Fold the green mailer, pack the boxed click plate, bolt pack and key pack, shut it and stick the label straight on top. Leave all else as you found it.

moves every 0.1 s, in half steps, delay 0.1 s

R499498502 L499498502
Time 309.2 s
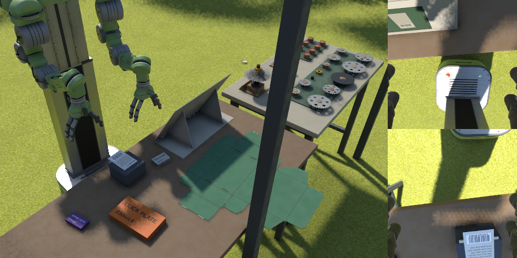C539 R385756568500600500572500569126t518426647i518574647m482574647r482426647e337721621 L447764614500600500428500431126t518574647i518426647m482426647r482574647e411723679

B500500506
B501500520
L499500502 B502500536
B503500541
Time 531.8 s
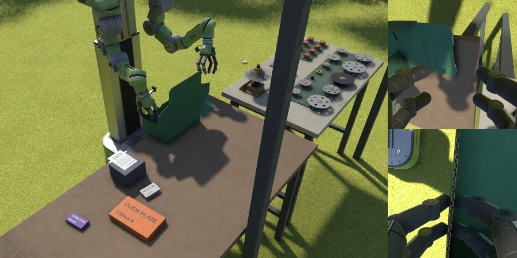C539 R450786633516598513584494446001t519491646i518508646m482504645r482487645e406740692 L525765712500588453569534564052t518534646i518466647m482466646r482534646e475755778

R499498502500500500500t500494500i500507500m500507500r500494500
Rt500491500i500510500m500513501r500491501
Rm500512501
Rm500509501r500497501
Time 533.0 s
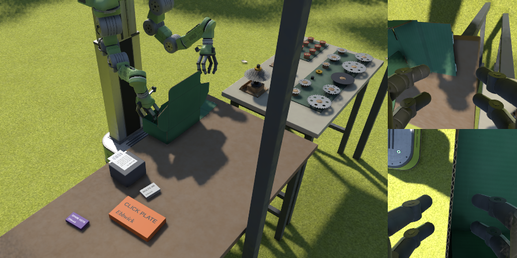C539 R450786633516598514584494446045t519470646i518530646m482530646r482470646e406740692 L525765712500588453569534564052t518534646i518466647m482466646r482534646e475755778

hold
hold
R497500501
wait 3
R499472502492480493500t500498500i500502500m500502500r500499500 L484506478499478510500i500499500m500499500r500501500
R502444501484460486500t500497500i500503500m500503500r500497500 L470514452495454520500
R510430501480450483500 L462516438494444525500
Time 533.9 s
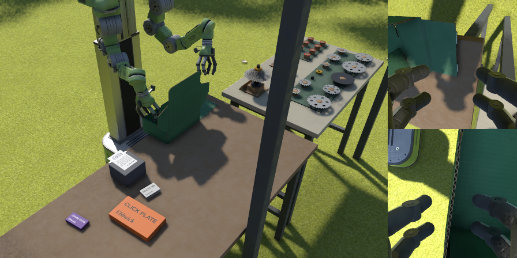C539 R450781633519598511590487458047t519468646i518532646m482531646r482469646e405741693 L522767707501588453556539573053t518534646i518466647m482466646r482534646e473756777

R527436501480448485500m500502500 L462516438494442525500
R568452498473446491500 L464516439494442525500
R607468496470446494500 L464516439494444525500t501501500
R621476497470446496500 L466518438494444525500
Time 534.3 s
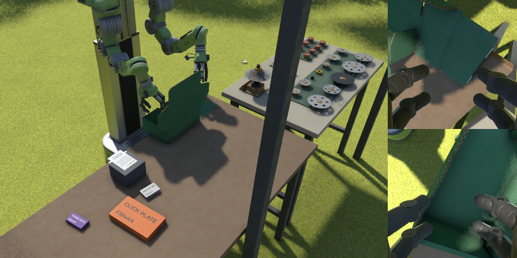C539 R459771632524597503597477492050t519467646i518533646m482533646r482467646e407741692 L515770695505587450520548586053t518534646i518466647m482466646r482534646e471757775

R609482495469446498500t500499500i500501500m500501500r500499500 L463518441494444525500
R561496489470446501500 L453514463495444528500
R514512484473444504500 L445512488494446532500
R486522478473444506500 L435508510495448534500
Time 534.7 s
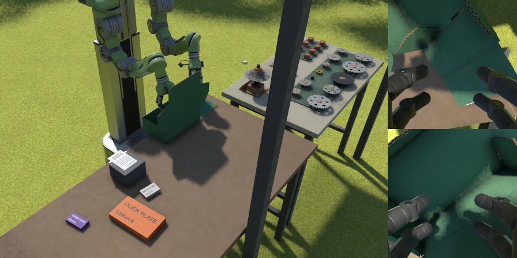C539 R477770630524597493592480535051t519466646i518534646m482533646r482466646e418744687 L507773685508586450475550583054t519535646i518466647m482466646r482534646e468758773

R484524478472444507500m500501500 L430508525496450537500i500499500m500499500r500501500
R486524478472446507500 L430510531496450537500
R487528481476448509500 L434512533496450537500
R492548487489464513500 L432510532495450539500
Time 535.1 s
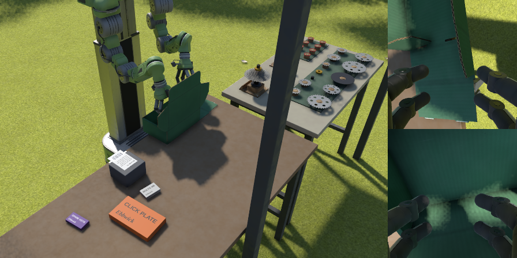C539 R475775625524596484571494570051t519466646i518534646m482534646r482466646e417752686 L493776690504586450436541565054t519535646i518465647m482465646r482535646e462757781

R498572493504482518500 L430510531497450539500
R501588496515494524500 L430510531498450537500
R503586499516498522500 L435514531496452537500t500501500i500499500m500499500r500501500
R502566501510500514500 L451534519490462528500
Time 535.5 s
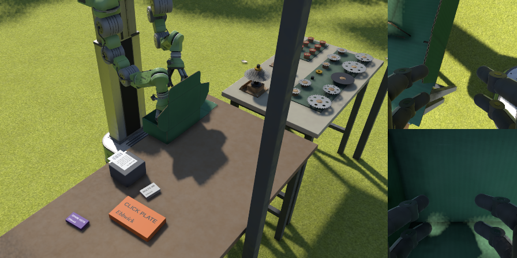C539 R474792623510599492562500579051t519466646i518534646m482534646r482466646e421756683 L478778696499585448407519532055t519535646i518465647m482465646r482535646e455756796

R499544502 L472556507487472521500t500502500i500498500m500498500r500502500
R499532504 L493572496483484513500
R499530502 L507570485484492509500
R497532501i500501501 L523548470492502512500
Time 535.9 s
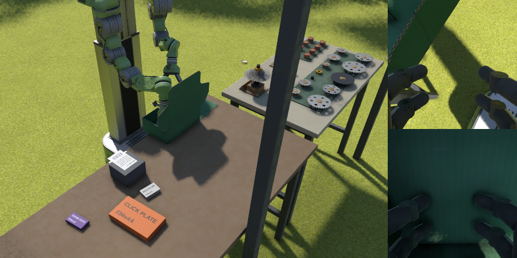C539 R474798623509599493562500579052t519466646i518534645m482534646r482466646e421758683 L475791696498579439402510517058t519537646i518463647m482463646r482537646e453761804

R497534501t500500501 L534520455499510515500
R497534501i500502502 L543502449504516512500
Ri500502503 L546496457506520508500i500501500
L549492466505520504500t500496500i500506499m500506499r500494499
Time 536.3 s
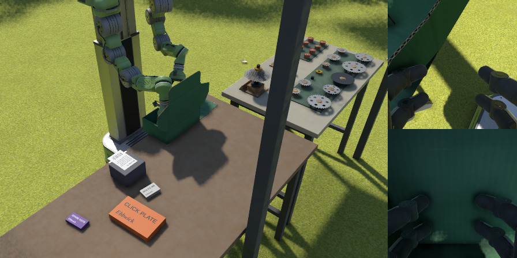C539 R474798623508599493562501579052t519466646i518534645m482534646r482466646e421758683 L481793689487579440403502524058t519537646i518463647m482463646r482537646e455762794

L551490469506520500500t500490499i500514498m500515498r500485498
Ri500502503e496526505 L535492459501522503500t500480496i500527493m500529493r500471493e541504434
Rt499499502i500502504 L515494444495526509500t500477494i500529490m500531490r500469490
L491500440490528509500t500505502i500490503m500492503r500508503
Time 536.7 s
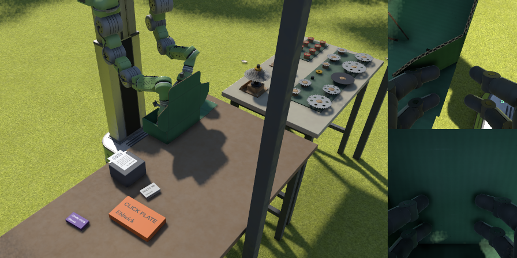C539 R474798623508599493562501579052t519466646i518534645m482534646r482466646e422758683 L488791682476579444408500539023t519522644i518484643m482483643r482517643e463761781

L475502443489528507500t500511504m500483506r500517506
Ri500503504 L465504448490526503500t500513504i500471508m500480506r500520506
L462504449491522501500t500502501i500482504m500494502r500506502
L463500454496516501500i500490501m500499500r500501500
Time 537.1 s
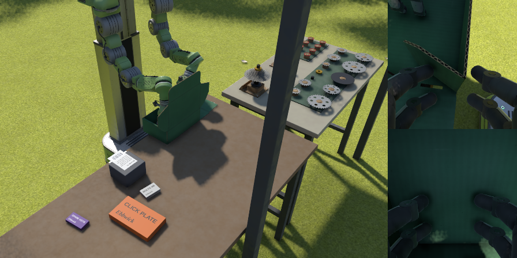C539 R474798623508599493562500579051t519466647i518533646m482534646r482466646e422758682 L482791670461574445418500558048t519529647i518465648m482472647r482528647e469761769

Ri500504503 L469498462498512499500t500497500i500496500m500503500r500497500
L475498475t500496499i500508498m500506499r500494499
Ri500505503 L482502485t500495498i500514497m500509498r500491498
Rt499498500 L485502493t500494499i500515497m500509498r500491498
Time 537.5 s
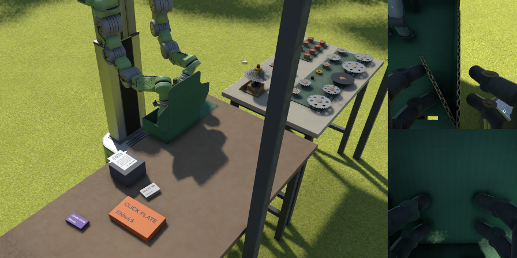C539 R474797623508599494562500579051t519466647i518533646m482534646r482466646e422758682 L476791665458573447422500562045t519525646i518464647m482476646r482524646e470760765

L487502496t500494499i500513498m500508498r500492498
Ri500505503 L488502498t500494499i500511498m500508498r500492498
Ri500506503 L492502497t500493499i500510498m500510498r500492498
L496502499t500493499i500509498m500511497r500491498
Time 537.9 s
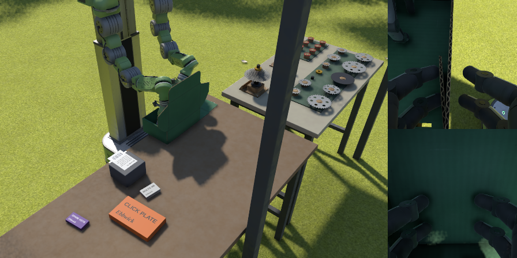C539 R474798623508599494562499579051t518466646i518533646m482534646r482466646e422758682 L474791665458573446422501562023t519518645i518479645m482482645r482514644e469760766

Lt500493498i500510497m500513496r500492497
Lt500506503i500499503m500496502r500509504
Ri500507503 Lt500508503m500495502
Li500497503m500494502
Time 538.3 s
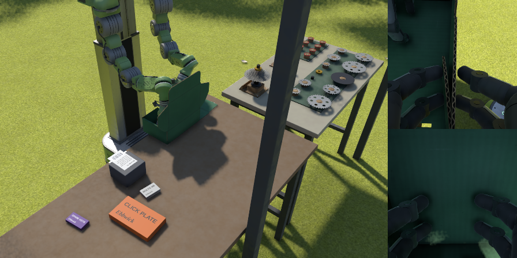C539 R474798623508599494562499579052t518466646i518533646m482534646r482466646e422758682 L474791665458573446422501562022t519518646i518480647m482482646r482515646e468760766

L499504497m500496501r500505501
Lm500499500
Rt500498501i500508503 Lm500501500
hold
Li500502499
L502504494
L504504493
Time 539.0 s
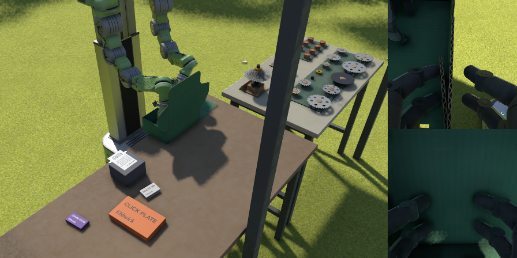C539 R474798623508599494561499579052t518466646i518534646m482534646r482466646e422758682 L473791665458573446422501562026t519520647i518478648m482479647r482520647e468760766

Ri500508503 Li500502499
Li500502499
Ri500509503 L501504496
Rt500497501
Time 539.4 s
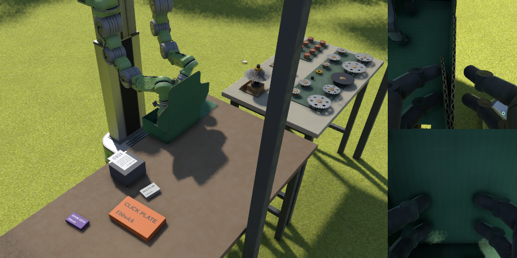C539 R474798623508599494561499579052t518466646i518534646m482534646r482466646e422758682 L474791664458573446422501562025t519520647i518480647m482480647r482520647e469760766

Lt500502500i500498500m500498500r500503500
Rt501497501 L503502499
L511502506t500503500i500496500m500497500r500503500
L532500524500496500500t500504500i500495500m500496500r500504500
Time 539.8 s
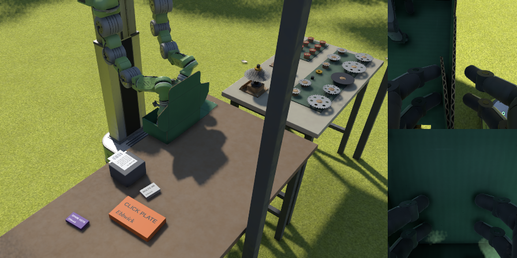C539 R474798623508599494561499579052t518466646i518534646m482534646r482466646e422758682 L474791664458573446422501562027t519522647i518479647m482479647r482522647e469760766

L552498541502494501500
Ri500509503 L559498550503492499500t500504500i500494500m500495500r500505500
L559498550501492498500r500503500
Ri500510503 L558500547501492496500t500505500i500496500m500495500r500505500
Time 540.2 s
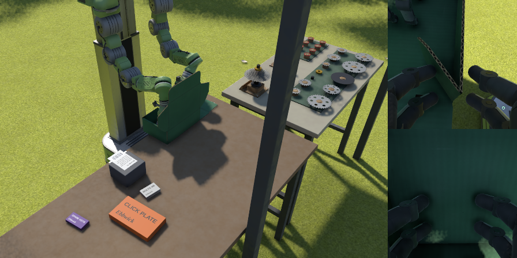C539 R474798623508599494561500579052t519466646i518534646m482534646r482466646e422758682 L482791672460574445419500559037t519526647i518473647m482475647r482526647e469760771

L549498538503492492500t500503500i500499500r500503500
Rt500496501 L522494516506490481500t500505500i500496500m500495500r500505500
L499492497508488469500i500498500m500497500r500503500
L487490487508486463500t500506500i500494500m500494500r500506500
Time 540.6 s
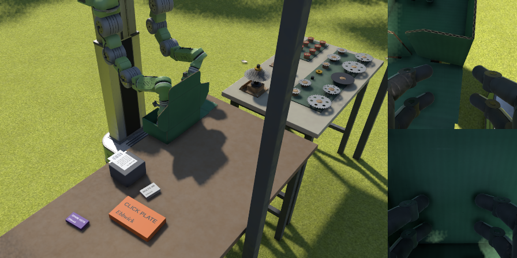C539 R474798623508599494561500579052t519466647i518534646m482534646r482466646e422758682 L491790680472578444415507553047t519531647i518468647m482469647r482531647e467761776

L486490487508484463500t500503500i500497500m500497500r500503500
Ri500511503 L487488487508484463500t500506500i500494500m500494500r500506500
L488492492508486465500t500503500i500497500m500497500r500503500
L489498501505486466500t500506500i500494500m500493500r500507500
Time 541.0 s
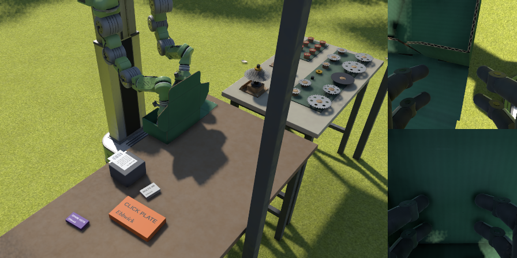C539 R474798623508599494561500579052t518466646i518534646m482534646r482466646e422758682 L490788679496585447414525546056t519536647i518464647m482465647r482535647e463761777

L490508518503488467500t500502500i500497500m500497500r500503500
L492518542498490468500t500506500i500493500m500493500r500507500
L495528559495490471500t500503500i500497500m500497500r500503500
Ri500511503 L496534568494490473500t500507500i500493500m500493500r500507500
